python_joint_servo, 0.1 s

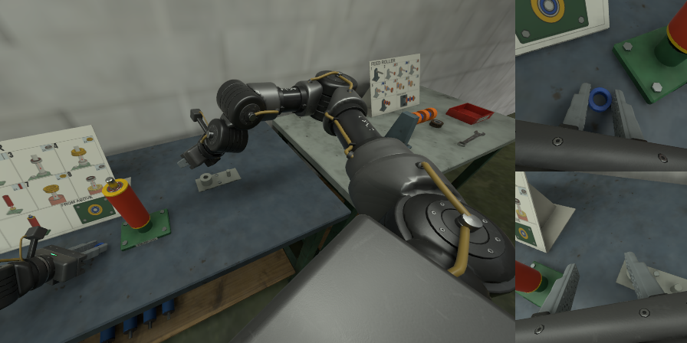R joints 92 42 -85 124 -68 -39 -35, 598 -183 189, 73 24 -64, 32 -95 0, 59. L joints 52 41 -58 99 -48 -17 -111, 608 145 20, 45 -60 -67, -80 -60 0, 28. Torso joints 748. Base. Head -39 44. Camera 114 -52 569, 56 -46 -69, -63 -77 0
right.servo_j([1.611, 0.737, -1.477, 2.159, -1.189, -0.674, -0.618])
right.gripper.move(0.059)
left.servo_j([0.914, 0.707, -1.015, 1.730, -0.846, -0.298, -1.930])
left.gripper.move(0.028)
torso.move(0.748)
base.move(0.000, 0.000, 0.000)
head.move(-0.684, 0.763)

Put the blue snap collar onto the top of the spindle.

right.servo_j([1.611, 0.738, -1.477, 2.160, -1.189, -0.674, -0.618])
left.servo_j([0.967, 0.716, -1.001, 1.776, -0.910, -0.302, -1.850])
left.gripper.move(0.000)
